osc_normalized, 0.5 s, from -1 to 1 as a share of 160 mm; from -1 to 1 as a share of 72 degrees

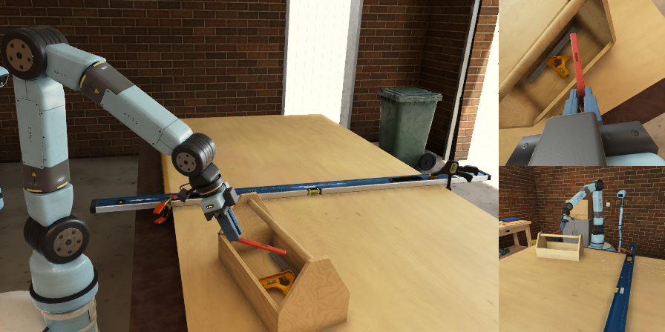R 623 -237 269, 40 -12 -91, -41 -91 -7, 13. Camera 448 -1123 787, 22 91 -35, 97 -22 2

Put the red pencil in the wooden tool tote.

[-0.073, -0.237, -0.267, -0.002, 0.014, -0.035, 0.82]
